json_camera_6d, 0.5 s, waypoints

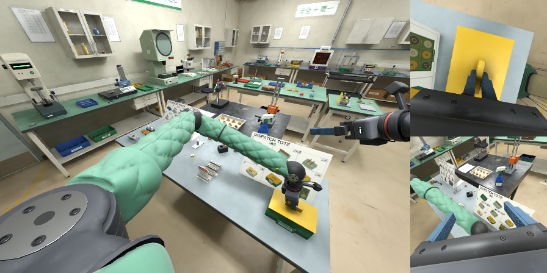R 400 -27 437, -19 -3 98, 97 -18 18, 110. L 425 332 655, 27 89 38, -59 46 -66, 13. Base. Camera 757, -1 -82 -57
{"right": {"position": [0.400, -0.027, 0.437], "rotation": [-0.172, -0.983, -0.061, 0.967, -0.181, 0.181], "gripper": 0.110}, "left": {"position": [0.425, 0.332, 0.655], "rotation": [0.763, 0.046, -0.645, -0.589, 0.461, -0.664], "gripper": 0.013}, "base": [0.000, 0.000, 0.000]}

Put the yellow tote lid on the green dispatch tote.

{"right": {"position": [0.400, -0.027, 0.437], "rotation": [-0.173, -0.983, -0.061, 0.967, -0.182, 0.181], "gripper": 0.110}, "left": {"position": [0.429, 0.335, 0.664], "rotation": [0.763, 0.047, -0.645, -0.589, 0.461, -0.663], "gripper": 0.000}, "base": [0.000, 0.000, 0.000]}
